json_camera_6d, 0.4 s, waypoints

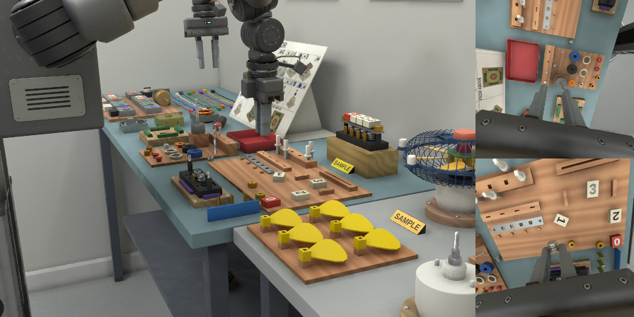R 56 -66 1266, 2 94 34, 40 31 -87, 16. L -78 -254 1529, 6 98 18, -95 11 -28, 27. Base. Camera 1274, -3 -96 -28
{"right": {"position": [0.056, -0.066, 1.266], "rotation": [0.918, -0.153, 0.366, 0.396, 0.306, -0.866], "gripper": 0.016}, "left": {"position": [-0.078, -0.254, 1.529], "rotation": [0.292, 0.155, -0.944, -0.954, 0.112, -0.277], "gripper": 0.027}, "base": [0.000, 0.000, 0.000]}

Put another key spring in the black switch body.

{"right": {"position": [0.049, -0.088, 1.254], "rotation": [0.640, -0.385, 0.665, 0.766, 0.382, -0.516], "gripper": 0.000}, "left": {"position": [-0.047, -0.272, 1.431], "rotation": [0.258, -0.153, -0.954, -0.954, 0.115, -0.276], "gripper": 0.027}, "base": [0.000, 0.000, 0.000]}
